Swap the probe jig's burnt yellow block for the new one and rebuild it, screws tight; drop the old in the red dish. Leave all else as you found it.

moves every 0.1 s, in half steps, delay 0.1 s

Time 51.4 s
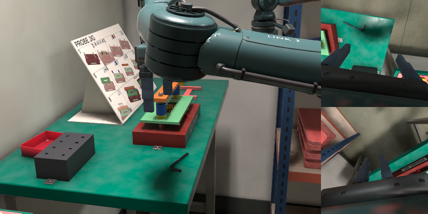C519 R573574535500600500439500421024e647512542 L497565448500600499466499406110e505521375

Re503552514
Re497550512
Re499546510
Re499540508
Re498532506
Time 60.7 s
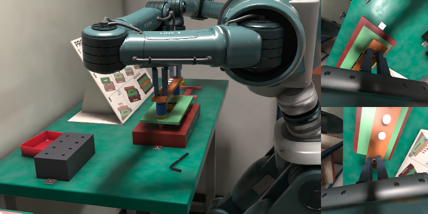C519 R508578552499600500404499474011e535531622 L497579505500600498401500483012e471533436

R500500500500384502500 L500500500500384500500e502482500
R500500500500380502500 L500500500500380500500
R500500500500380500500e500502502 L500500500500380500500
R500500500500380500500 L500500500500382500500
R500500500500380500500 L502500502500380500500
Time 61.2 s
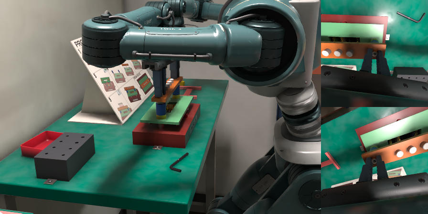C519 R508578552499600500476500403011e534533622 L497579504500600499467499406011e472530435

R500500500500380500500 L502500502500380500500
R500500500500380500500 L502500502500380500500
R500500500500380500500 L502500502500380500500e502484502
R500500502500380500500 L500500504500380500500
R500500502498380500500e502502502 L500500504500382500500
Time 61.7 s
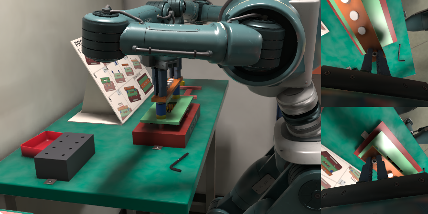C519 R508578551499600500576500435011e534535622 L497579504500600498570499428011e472527435

R500500502498380500500 L500500504500380500500
R500500502500380502500 L500500504500380502500e502480502
R500500502500380502500 L500500504500380502500
R500500502500380502500 L498500504502380502500
R500500502500380502500 L498500504502380502500
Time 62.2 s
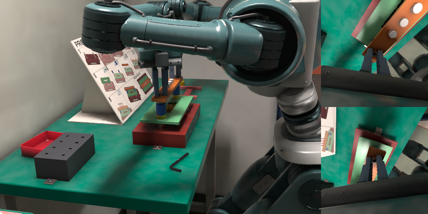C519 R508578551499600499592501539011e534537622 L498579504500600498595501530011e472523435

R500500502500380502500 L498500504500380502500e504476500
R500500502500380502500 L498500504500380502500
R498500502500380500500e500504502 L498500504500380502500
R498500500500380500500 L498500504500380502500
R498500500500380502500 L496500504500380502500
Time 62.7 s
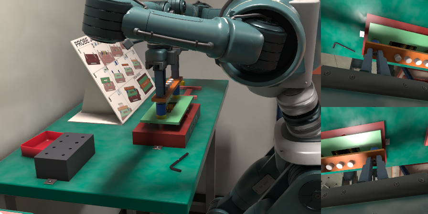C519 R508578552500600500506500600011e533539621 L498579504500600498516502599011e473518435

R498500500500380502500 L496500502500380502500
R498500500500388502500e502500500 L496500502502388502500e506478500
R498500500500430500500 L498500502500430502500
R500500500500474500500 L498500502500474502500
hold
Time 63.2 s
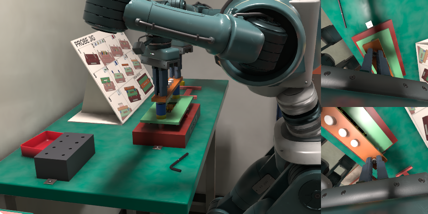C519 R508578552499600500428500569011e533540621 L498579504500600498435501576011e475514435

hold
R498500500500500500510 L498500502502500500510
R498500500500500500508 L498500502502500500508
R500500500 L498500500500502500500
hold
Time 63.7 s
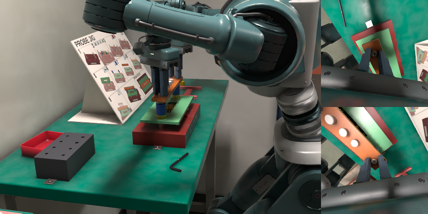C519 R508578552499600500427500569019e533540621 L497579505500600499434501575019e475514435

R500500500498508500500 L500500500500508500500
R500500500498550500500 L500500500500550500500
R500500500500594500500 L500500500500594500500
R500500500500616500500 L500500500500616500500
R500500500500620500500 L500500500500618500500
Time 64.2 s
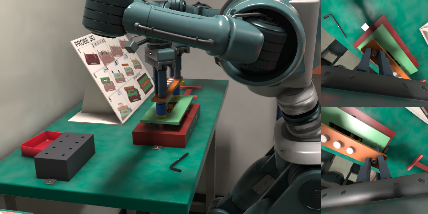C519 R508578552499600499465500594019e533540621 L497579505500600499475501597019e474516435

R500500500500620498500e500490500 L500500500500620500500
R500500500500620498500 L500500500500620500500
R500500500500620500500 L500500500500620500500e498510500
R500500500500620500500 L500500500500620500500
R500500500500620498500 L500500500500620500500
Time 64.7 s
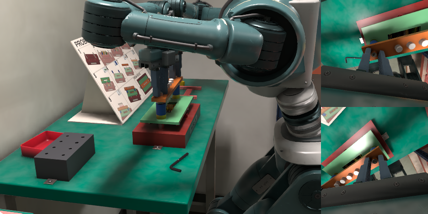C519 R508578552499600499569501573019e534538622 L497579505500600499575501566019e473520435

R500500500500620498500e502488504 L500500500500620500500
R500500500500620498500 L500500500500620500500
R500500500500620500500 L500500500500620500500
R500500500500620500500 L500502500500620500500
R500500500500620498500 L500500500500620500500
